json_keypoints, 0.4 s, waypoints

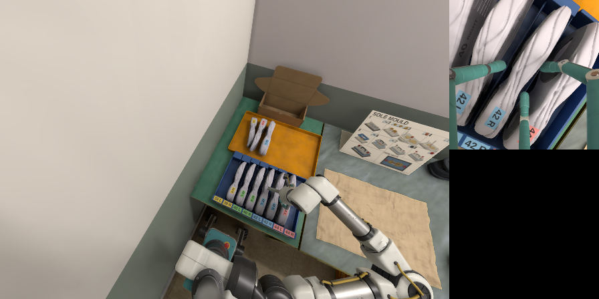R 471 -181 86, 24 5 -97, 5 -100 -4, 57, tips 0 -38 199, 28 17 199, -28 17 199. Base. Camera 225 17 904, 40 19 -90, 41 -91 -1
{"arm": {"points": [442.0, -187.0, 201.9, 469.1, -143.0, 87.0, 473.0, -219.6, 84.2], "thumb": [0.0, -38.2, 199.4], "index": [28.3, 17.0, 198.9], "middle": [-28.3, 17.0, 198.9]}, "base": [0.0, 0.0, 0.000]}

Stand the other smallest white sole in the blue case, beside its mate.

{"arm": {"points": [458.0, -171.6, 264.9, 488.3, -130.6, 149.5, 481.7, -208.3, 146.5], "thumb": [0.0, -35.2, 199.4], "index": [30.4, 17.9, 199.7], "middle": [-30.3, 17.5, 199.7]}, "base": [0.0, -0.1, 0.000]}
